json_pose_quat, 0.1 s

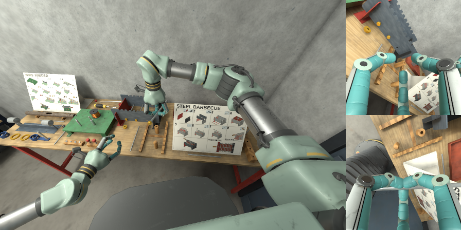R 520 -3 1109, 0 1 -100, 42 -91 0, 1, tips 0 -6 130, 6 3 130, -12 7 132. L 466 224 1010, 91 -36 -21, 19 -7 98, 33, tips 0 25 147, 21 -12 146, -22 -13 146. Base. Camera 105 -11 1522, 69 -12 -72, -16 -99 0
{"right": {"position": [0.520, -0.003, 1.109], "rotation": [0.003, -0.977, -0.214, -0.001], "gripper": 0.001, "thumb": [0.000, -0.006, 0.130], "index": [0.006, 0.003, 0.130], "middle": [-0.012, 0.007, 0.132]}, "left": {"position": [0.466, 0.224, 1.010], "rotation": [0.521, 0.641, 0.438, 0.355], "gripper": 0.033, "thumb": [0.000, 0.025, 0.147], "index": [0.021, -0.012, 0.146], "middle": [-0.022, -0.013, 0.146]}, "base": [0.000, 0.000, 0.000]}

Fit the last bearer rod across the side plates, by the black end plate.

{"right": {"position": [0.537, 0.013, 1.063], "rotation": [0.001, -0.979, -0.205, -0.004], "gripper": 0.016, "thumb": [0.000, 0.012, 0.115], "index": [-0.017, -0.010, 0.105], "middle": [0.014, -0.010, 0.105]}, "left": {"position": [0.457, 0.183, 1.011], "rotation": [0.528, 0.660, 0.416, 0.336], "middle": [-0.022, -0.012, 0.147]}, "base": [0.000, 0.000, 0.001]}
